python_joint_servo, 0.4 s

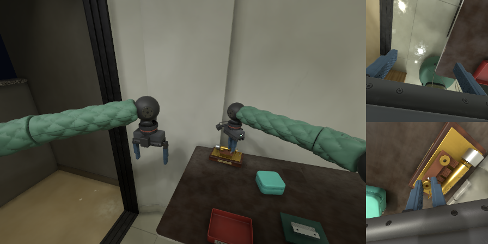R joints 88 18 -88 68 87 -90 -78, 953 -10 848, 0 0 -100, 78 62 0, 16. L joints 89 63 -81 122 94 -97 59, 644 303 935, 0 0 -100, 0 -100 0, 110. Torso joints 534. Camera 153 30 1328, 88 26 -40, 28 -96 0
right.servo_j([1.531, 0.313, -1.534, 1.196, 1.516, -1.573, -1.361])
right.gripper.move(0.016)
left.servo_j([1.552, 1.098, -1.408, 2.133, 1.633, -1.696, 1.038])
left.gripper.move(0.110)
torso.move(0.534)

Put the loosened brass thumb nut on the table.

right.servo_j([1.522, 0.378, -1.520, 1.343, 1.520, -1.585, -0.562])
right.gripper.move(0.000)
left.servo_j([1.552, 1.098, -1.409, 2.132, 1.633, -1.696, 1.037])
